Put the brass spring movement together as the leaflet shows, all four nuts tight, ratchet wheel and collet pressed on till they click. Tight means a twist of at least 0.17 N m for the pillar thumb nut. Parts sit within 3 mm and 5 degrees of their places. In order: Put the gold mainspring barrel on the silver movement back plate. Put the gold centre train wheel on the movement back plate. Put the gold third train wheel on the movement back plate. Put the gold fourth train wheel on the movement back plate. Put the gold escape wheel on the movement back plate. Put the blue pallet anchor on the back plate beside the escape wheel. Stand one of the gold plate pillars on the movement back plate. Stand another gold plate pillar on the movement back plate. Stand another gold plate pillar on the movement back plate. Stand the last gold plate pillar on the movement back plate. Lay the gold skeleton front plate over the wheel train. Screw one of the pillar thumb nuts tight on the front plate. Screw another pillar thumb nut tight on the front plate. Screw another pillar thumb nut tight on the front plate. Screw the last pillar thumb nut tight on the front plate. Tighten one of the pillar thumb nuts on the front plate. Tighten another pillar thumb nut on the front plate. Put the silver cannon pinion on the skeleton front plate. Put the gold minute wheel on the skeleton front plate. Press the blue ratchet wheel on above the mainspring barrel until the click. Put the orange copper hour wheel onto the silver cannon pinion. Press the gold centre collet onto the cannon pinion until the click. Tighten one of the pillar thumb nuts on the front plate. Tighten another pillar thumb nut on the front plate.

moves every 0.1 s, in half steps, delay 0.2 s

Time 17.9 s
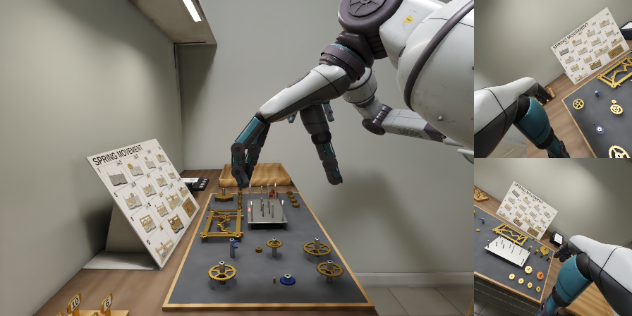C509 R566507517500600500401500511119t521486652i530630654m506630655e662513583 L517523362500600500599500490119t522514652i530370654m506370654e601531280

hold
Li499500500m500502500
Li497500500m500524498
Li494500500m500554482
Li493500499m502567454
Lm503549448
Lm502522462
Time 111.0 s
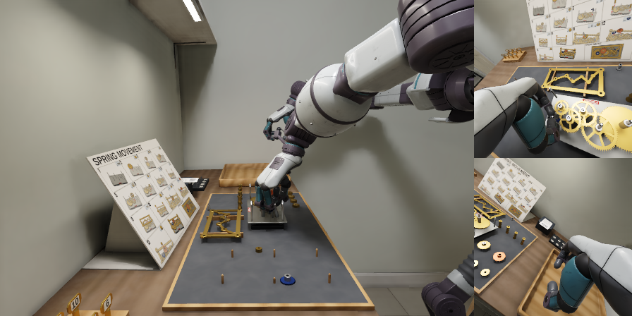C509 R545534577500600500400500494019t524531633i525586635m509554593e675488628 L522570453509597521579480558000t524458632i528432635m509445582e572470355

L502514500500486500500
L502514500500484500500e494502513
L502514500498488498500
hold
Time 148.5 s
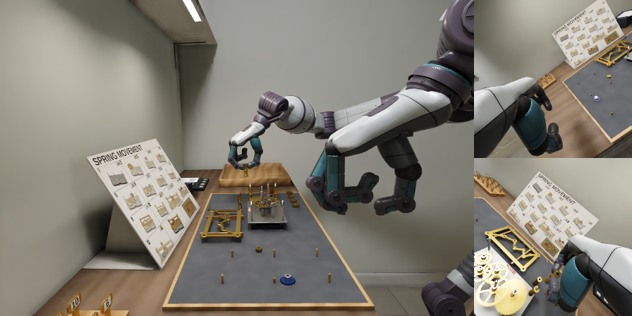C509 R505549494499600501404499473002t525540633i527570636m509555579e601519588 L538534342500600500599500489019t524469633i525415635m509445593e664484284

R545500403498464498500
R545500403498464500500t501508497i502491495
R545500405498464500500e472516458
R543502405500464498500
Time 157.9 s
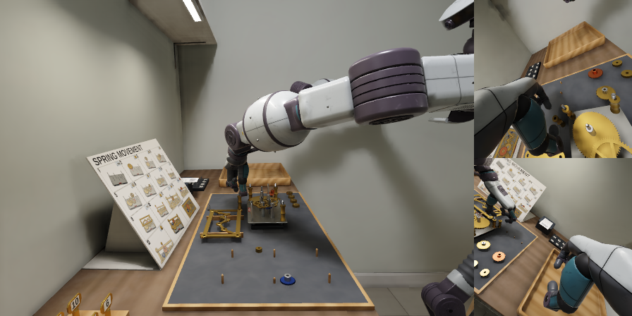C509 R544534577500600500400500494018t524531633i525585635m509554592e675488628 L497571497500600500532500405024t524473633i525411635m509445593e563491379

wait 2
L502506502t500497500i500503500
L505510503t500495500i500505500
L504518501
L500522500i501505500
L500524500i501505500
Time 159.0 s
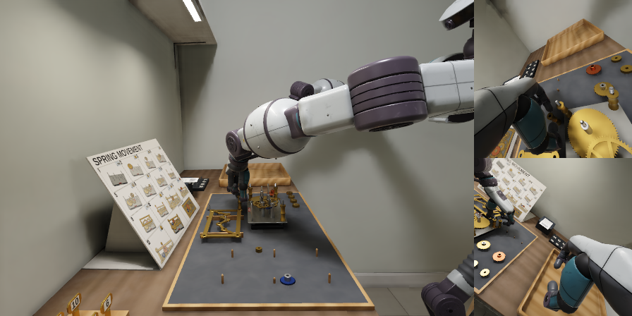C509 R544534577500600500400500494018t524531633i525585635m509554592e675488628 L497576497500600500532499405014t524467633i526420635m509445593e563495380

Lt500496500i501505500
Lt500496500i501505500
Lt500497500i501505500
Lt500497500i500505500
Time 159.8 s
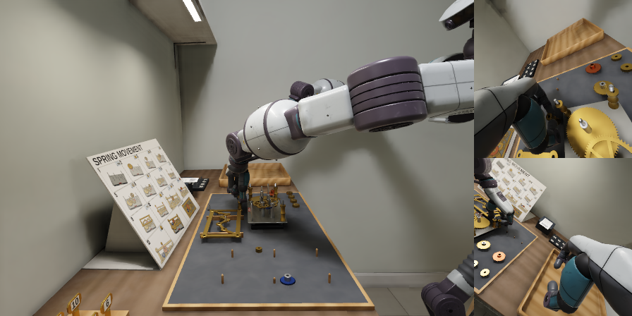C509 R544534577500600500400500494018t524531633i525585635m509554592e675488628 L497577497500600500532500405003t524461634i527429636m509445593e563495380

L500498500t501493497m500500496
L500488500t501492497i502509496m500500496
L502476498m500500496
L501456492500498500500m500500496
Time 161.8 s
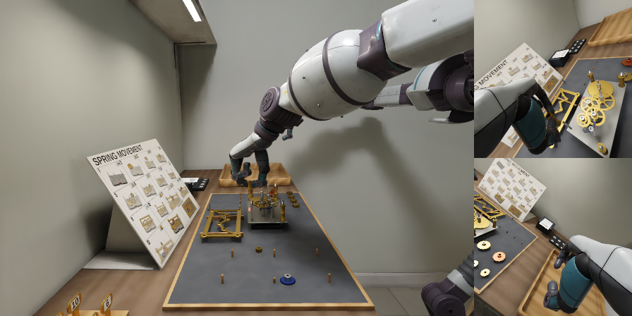C509 R544534577500600500400500494018t524531633i525585635m509554592e675488628 L504553447500600501581500441001t524459632i528430636m509444578e582466337

hold
hold
hold
hold
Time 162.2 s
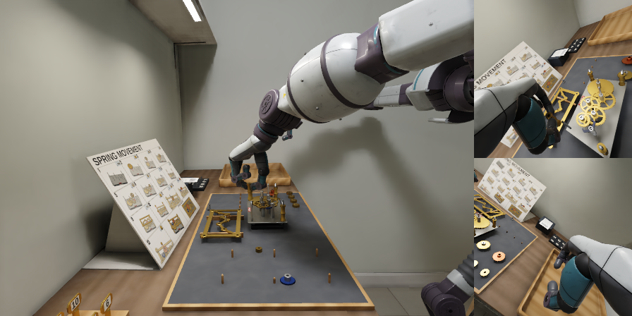C509 R544534577500600500400500494018t524531633i525585635m509554592e675488628 L504553447500600500581500441001t524459632i528430636m509444578e582466337

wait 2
L502502502501500504500
L505504505503500506500t501494499
L507504507505500505500
L507504507505500505500
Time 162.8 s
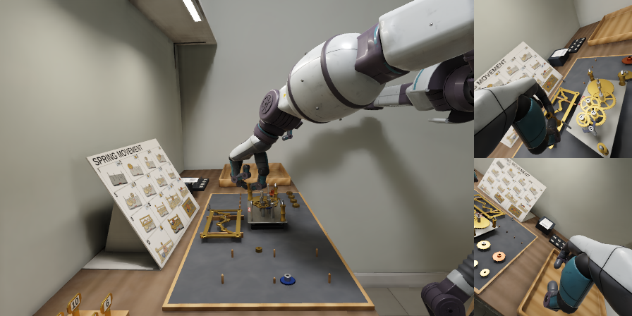C509 R544534577500600500400500494018t524531633i525585635m509554592e675488628 L504554447499600500581501441001t524459632i528430636m509444578e582466337

L505504505
L503502504503500504500
L501502504
L500504502500502500500
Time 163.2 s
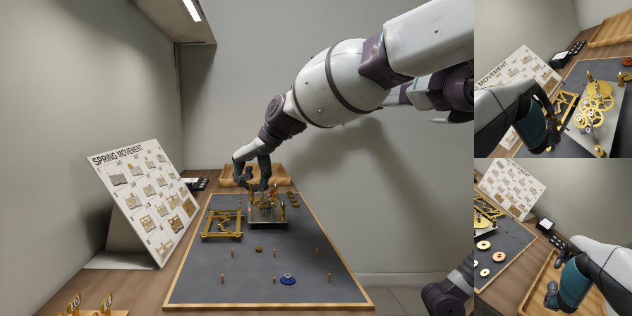C509 R544534577500600500400500494018t524531633i525585635m509554592e675488628 L505555449495600503581505441002t524459633i528430635m509444578e583469335

L500506500500510500500
L500508500500520500500
L498510498500526500500e500498500
L498508500500526500500e500496500
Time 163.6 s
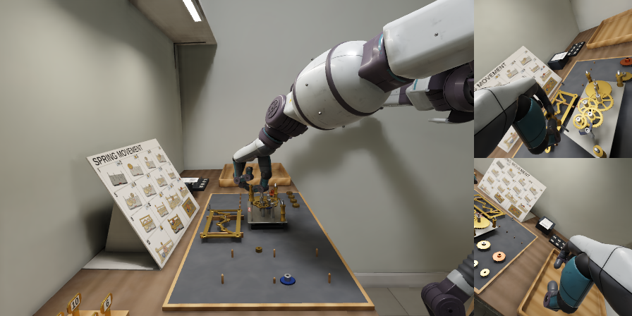C509 R544534577500600500400500494018t524531633i525585635m509554592e675488628 L505556449495600504577506437002t524459633i528430635m509444578e583469335

L500506500500522500500e498502502
L500502500500518500500
L500498500502510500500
L500502500
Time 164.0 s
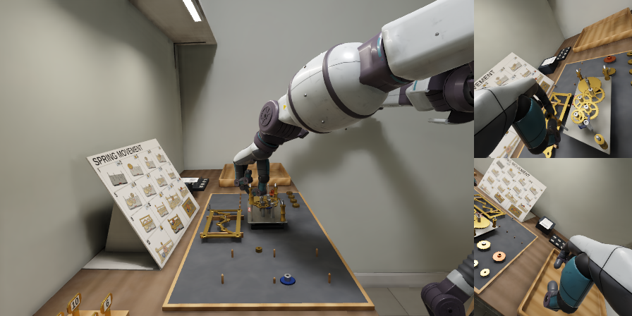C509 R544534577500600500400500494018t524531633i525585635m509554592e675488628 L505557449495600504565506424002t524459633i528430635m509444578e583469335

hold
hold
L500510500
L500522500
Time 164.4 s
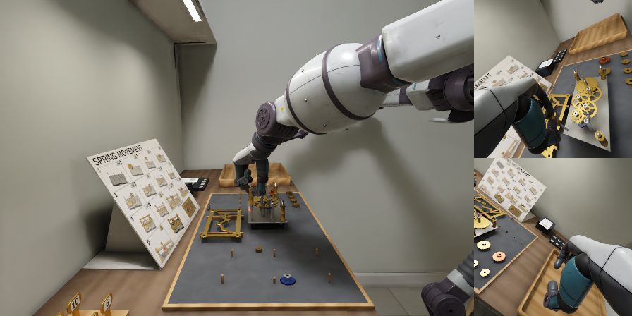C509 R544534577500600500400500494018t524531633i525585635m509554592e675488628 L505557449496600505563507422002t524459633i528430635m509444578e583470335

L502534500e495512505
L500540500e493514507
L500542500e493518507
L500538500e495518505
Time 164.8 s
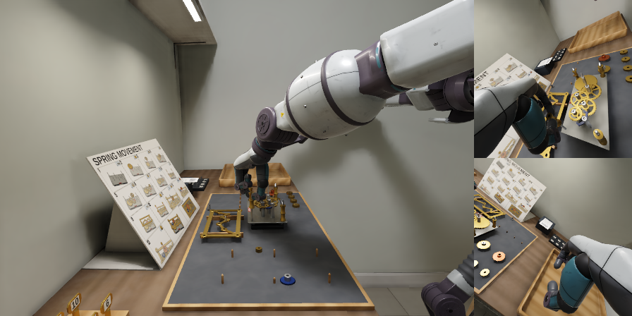C509 R544534577500600500400500494018t524531633i525585635m509554592e675489628 L505563449496600505563507422002t524459633i528430636m509444578e582473336

L502530500e495512507
L502524498e497508505
Le498502502
hold
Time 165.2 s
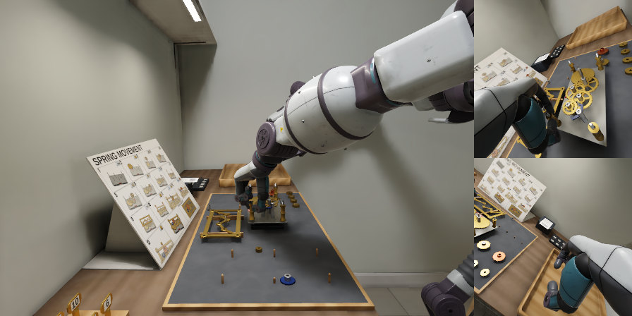C509 R544534577500600500400500494018t524531633i525585635m509554592e675488628 L505570449496600505563506422002t524459633i528430636m509444578e581475337

hold
hold
hold
Rt500499501i500502502m500500501
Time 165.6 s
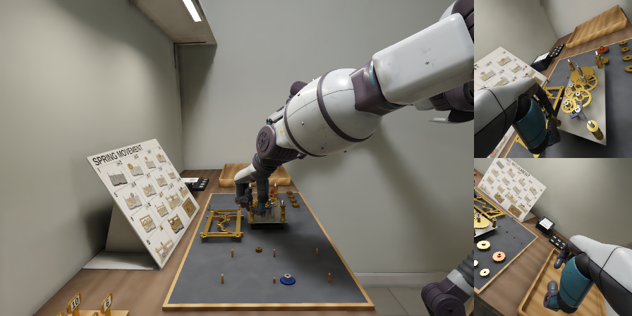C509 R544534577500600500400500494018t524531633i525585635m509554592e675488628 L505571449496600505563507422002t524459633i528430635m509444578e581475337

Rt501492510i499511512m499501514
Rt501476519i501527519m498514539
Rt500464518i503535516m497550557
Rt498465509i505530506m498566547
Rt497479500i504514500m499554522
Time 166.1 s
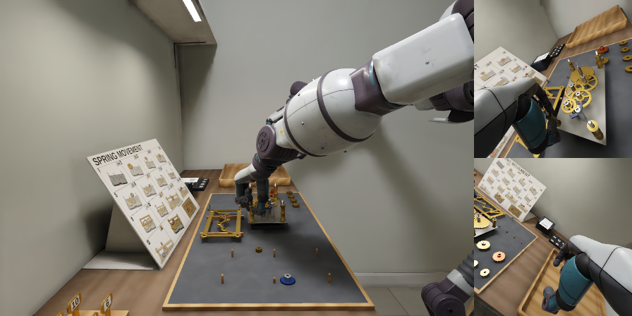C509 R544534577500600500400500494061t525509652i525613654m507568633e675488628 L505571449496600505563507422002t524459633i528430635m509444578e581475337

Rt497490497i503507498m500529502
Rt498496499i501503499m500515499
hold
hold
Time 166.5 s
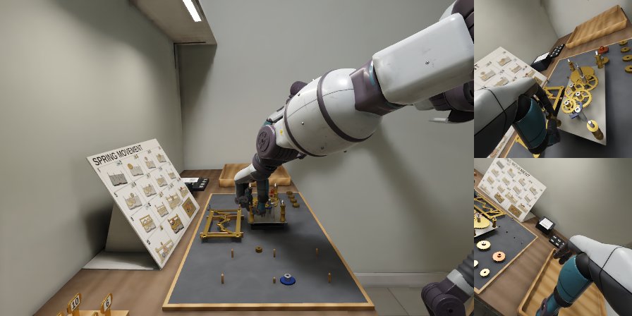C509 R544534577500600500400500494119t521487652i530629654m506625654e675488628 L505571449496600505563507422002t524459633i528430635m509444578e581475337

Rm500502500
Rt500503501i500498501m500500499
R500490500t500509502i500493501m500496500 Lt501497499i501504498
R500478498t500512501i500489501m500493500 L500502500500498500500t500501500i500501500
R489472479500504500500t500513500i500488500m500490500 Li500499500
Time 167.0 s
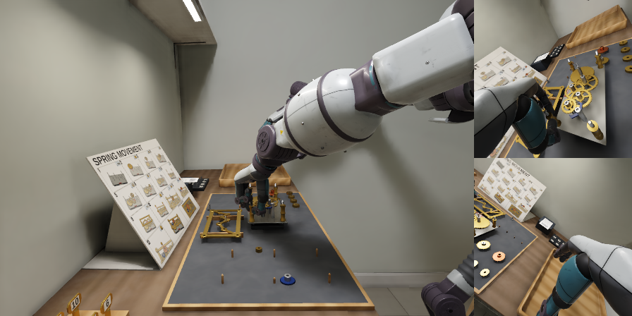C509 R544534577500600500400500494119t521487652i530629654m506630654e675488628 L505571449496600505563507422002t524459633i528430635m509444578e581475337

R475474451500510500500t500511500i500490500m500489500 L502502500500498500500t500501500
R463490426502512502500t500510500i500490500m500489500 L500502498t500501500i500499500
R455512413502514502500t500510500i500490500m500489500 Lt500502500i500499500
R452524406502516502500t500511500i500489500m500489500e397552472 L498492500t500505500i499494499m500500502
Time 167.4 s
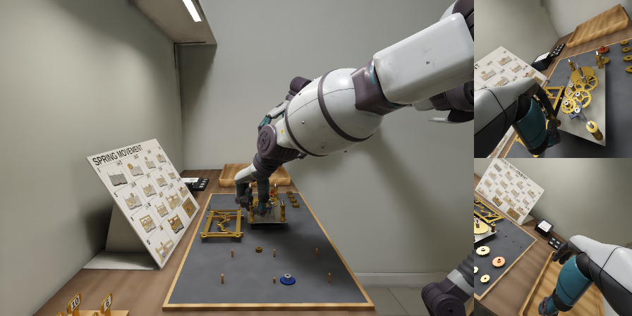C509 R541529570500600500400500499092t521503653i530614655m506618654e665494627 L505571449496600505564506423004t524461633i528428636m509444578e581475337

R454526405502518502500t500511500i500489500m500489500 L500476500t500508500i498488499m500501507
R456524405503518504500t500510500i500489500m500489500 L500450498t500509500i498486499m500502509
R456524405502516502500t500510500i500489500m500489500 L501426494t500505500i498492500m500502509
R454524405502516502500t500509500i500489500m500489500 L510422472500494498500t500501500i499497500m500500507e524458472
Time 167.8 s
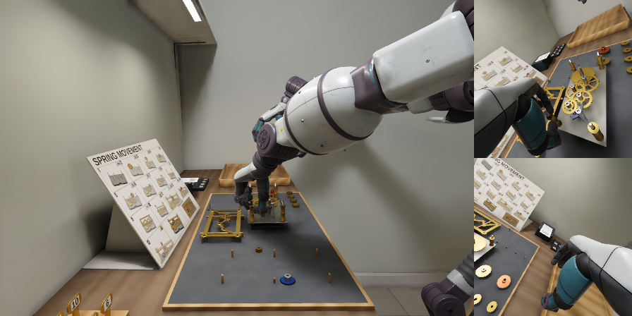C509 R531533551499600501401499512066t521516653i530600655m506604654e643505619 L505568449496600505564506423014t524467633i526420635m509445583e581473336

R455526407502516502500t500509500i500489500m500489500 L520438441500488498500m500500505e543464449
R455526407503516504500t500509500i500489500m500489500 L526454415500482498500t500499500e559478431
R456524403503516504500t500509500i500494500m500489500 L529466403500480498500m499500502e567482428
R456528403502518502500t500509500i500494500m500494500 L532476399499480496500e569492430
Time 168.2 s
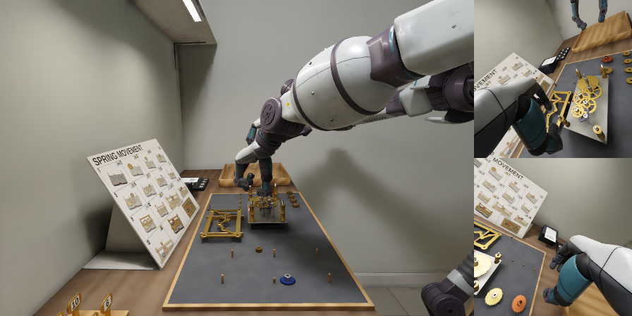C509 R521538531498600502403497524041t521527653i530586655m506590654e621514606 L507553441496600504569506427019t524469633i525414635m509446591e590466326

R455528407502518502500t500503500m500495500 L530478401499480496500e573494431
R453522408503516504500t500504500m500496500e418512417 L529470403500480498500
R457530407503516504500t500501500i500498500m500498500e421486424 L532476401497480496500
R455524407503516504500t501507498i500495498m500498499e421452428 L530472399497480496500
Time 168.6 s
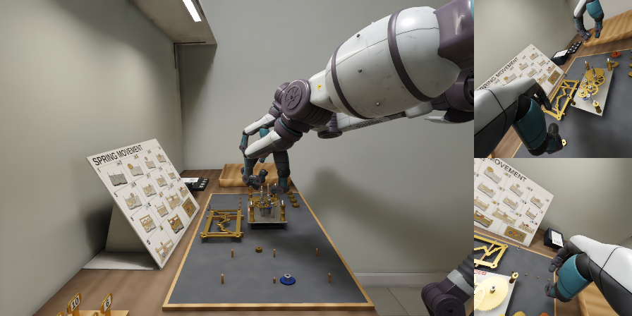C509 R511544511497600503407496536025t521535653i530579655m506581654e602521589 L514547419496600504579505439019t524469633i525414635m508446593e606465311

R455524407503516504500t500501500i500499500m500499500e423438426 L530474401497480496500
R455526407501516504500i500501500e428442419 L530474401498480498500
R457526407500516502500e433450412 L530474401498480498500
R457524407500516502500e438460406 L530474401498480498500
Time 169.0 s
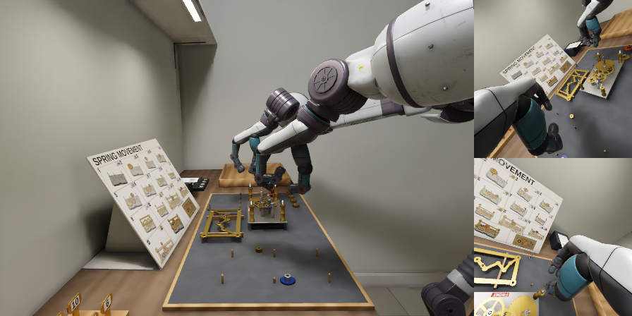C509 R501549491495600505412493547019t522539653i530577654m506579654e585509572 L521542397498600503587503452019t524469633i525414635m508446593e624466299

R455524407501516504500e443462399 L530474401497480496500
R455524407501516504500t500501500e448468392 L530474401497480496500
R455522407501516504500e456470389 L529474401498480498500e579544471
R462536418501516504500e467492396 L530476401498480498500
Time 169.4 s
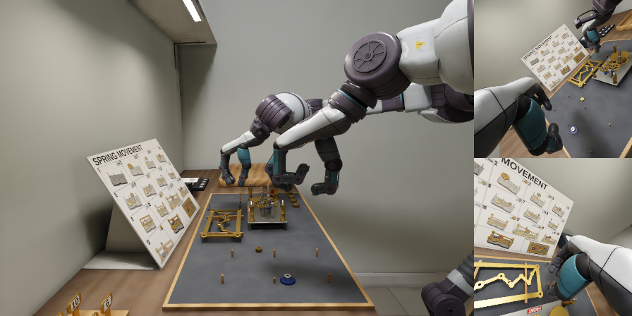C509 R492555471494600506419492558021t521537653i530578654m506578654e573501550 L528536375499600502594502465019t524469633i525414635m508446593e642472290

R468548434501512504500 L530476399498480498500
R480554458500506502500 L527480405498480498500
R492544483498502502500 L526494412498482498500
R498528498 L519508437498486498500
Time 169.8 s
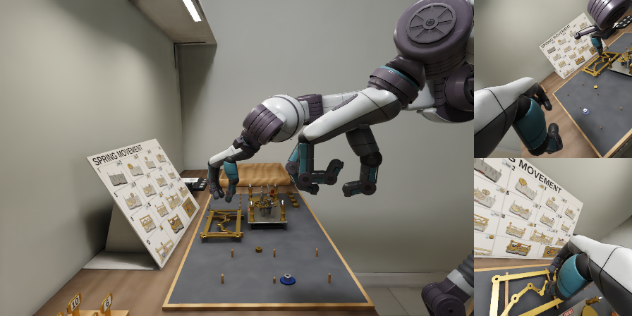C509 R484563454493599507426490566020t522538653i530578654m506578654e567502531 L534531353499600501598501480019t524469633i525414635m508446593e659480285

L510522470
R500502502 L503524492
hold
hold
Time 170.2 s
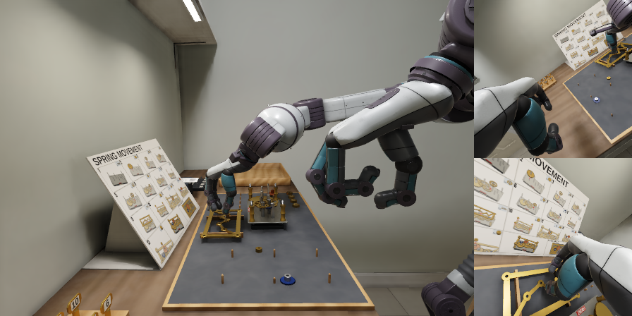C509 R483568453492599507426490566020t521538653i530578654m506578654e568504530 L538533342500600500599500488019t524469633i525414635m508446593e665484284

hold
hold
hold
hold
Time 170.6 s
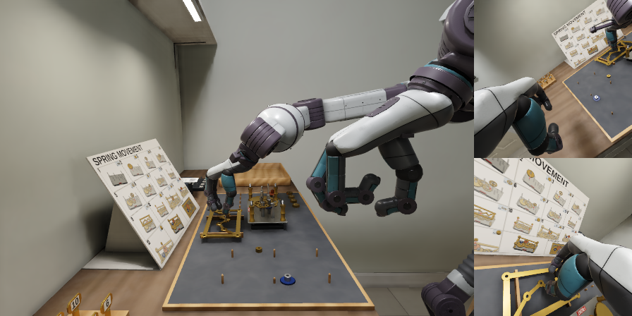C509 R483568453492599507426490566020t521538653i530578654m506578654e568504530 L538534342500600500599500488019t524469633i525414635m508446593e665484284

R502512500
R504522499
R504532499
R502534500
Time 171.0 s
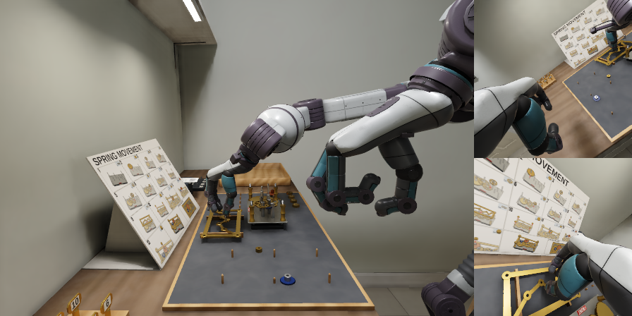C509 R484570453492599507426490566020t521538653i530578654m506578654e568505530 L538534342500600500599500488019t524469633i525414635m508446593e665484284

R500532500
R498526502
R498520502500502500500
R500516502
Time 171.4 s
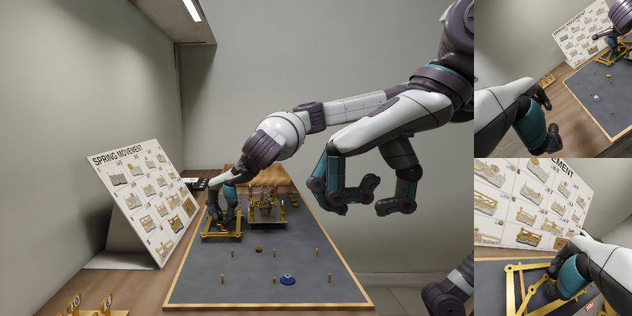C509 R484577454492599507426490566020t521538653i530578654m506578654e568509530 L538534342500600500599500488019t524469633i525414635m508446593e665484284

R500510500
R500504500
hold
Rt500499500
Rt500502500i500499500m500498500
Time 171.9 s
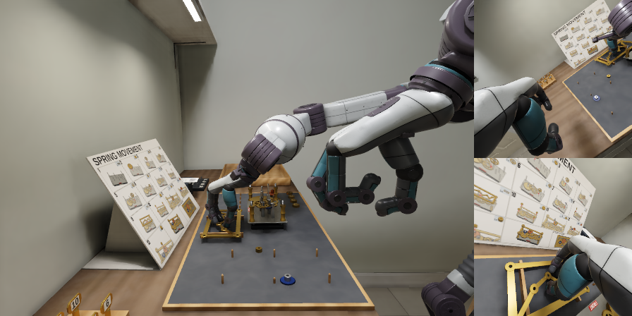C509 R484579454492599507426490567020t521538653i530578654m506578654e568510529 L538534342500600500599500488019t524469633i525414635m508446593e665484284

Rt500505500i500496500m500495500
hold
Rt500506500i500495500m500495500
Rt500506500i500495500m500495500
Rt500506500i500495500m500494500
Ri500501500m500494500
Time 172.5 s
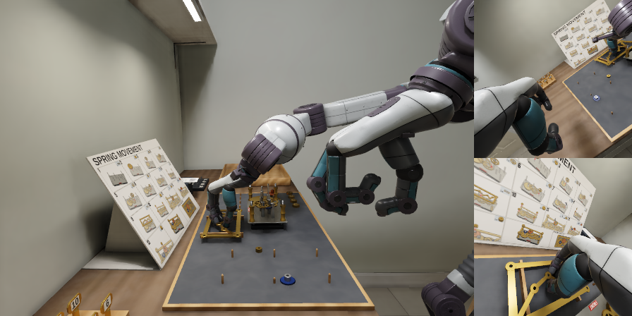C509 R484579453493600507426490567010t521542654i530573655m506573655e568510529 L538534342500600500599500488019t524469633i525414635m508446593e665484284

Rt500502499i500501499m500494499
Rt501508497i500495498m500498498
Rt501515495i500490497m500496497
Rt502522493i500487497m500494497
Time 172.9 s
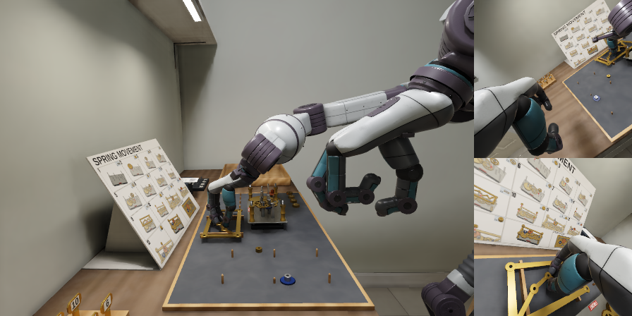C509 R484579454492599507426490567008t521543654i530573654m506569655e568510529 L538534342500600500599500488019t524469633i525414635m508446593e665484284

Rt502522493i500487496m500493497
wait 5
R500494500
R500486500
R498472500
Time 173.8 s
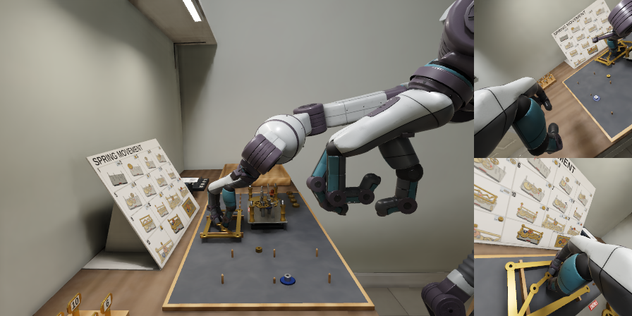C509 R484579454493599507426490567005t521545654i530571655m505569655e568509529 L538534342500600500599500488019t524469633i525414635m508446593e665484284

R500460500
R500440500
R500426500
R500408500500504500500
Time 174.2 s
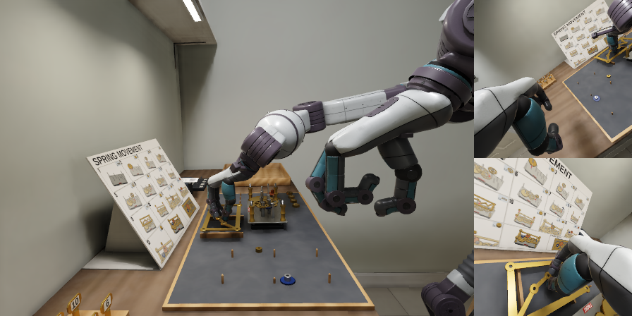C509 R484571454492599507426490567005t521545654i530571655m505570655e568505530 L538534342500600500599500488019t524469633i525414635m508446593e665484284

R504400501500510500500e492432499
R509412505498520498500e490436487
R513436506498532498500e496446482
R513466508498538498500e494450471
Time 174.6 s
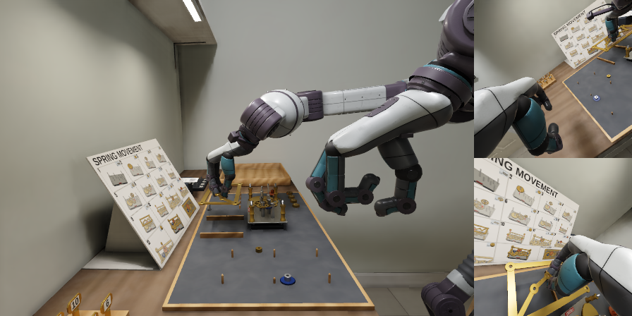C509 R484552454492600506432490573005t521545654i530571655m505570655e566493531 L538534342500600500599500488019t524469633i525414635m508446593e665484284

R513488508498538500500e494452469
R513500508496540501500e496452470
R515498508496540499500e498452470
R515496508498538498500e497456464
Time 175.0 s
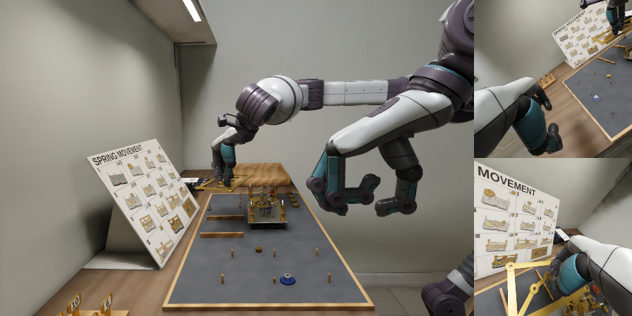C509 R488548456494600505455493589005t521545654i530571655m505570655e565483525 L538534342500600500599500488019t524469633i525414635m508446593e665484284

R516498510498538498500e500458470
R515498508498540498500e501458467
R514496510498540498500e502462469
R513496508498538498500e501464467
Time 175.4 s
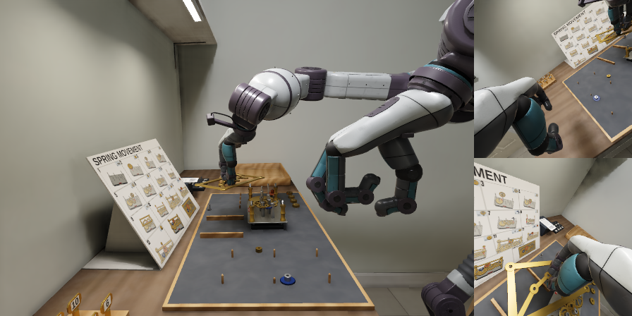C509 R491548458495600504483495598005t521545654i530571655m505570655e565474519 L538534342500600500599500488019t524469633i525414635m508446593e665484284

R516498510498538498500e502466469
R514496510498540498500e501484478
R515498508497540496500i499486495e501492480
R516500510497538496500e499492482
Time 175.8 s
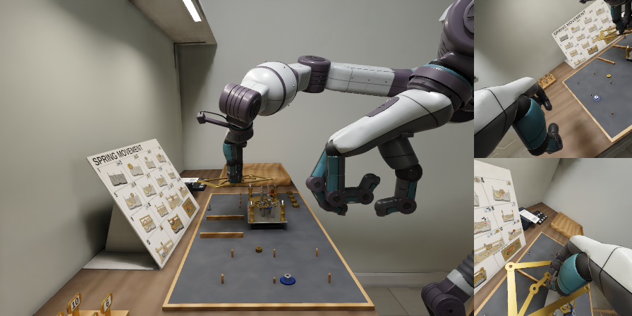C509 R494547460496600503512498599005t521545654i530571655m505570655e565468514 L538534342500600500599500488019t524469633i525414635m508446593e665484284

R514496510498538498500e501494490
R516500510498538498500
R513496508498538498500
R514500510497538496500e499500494
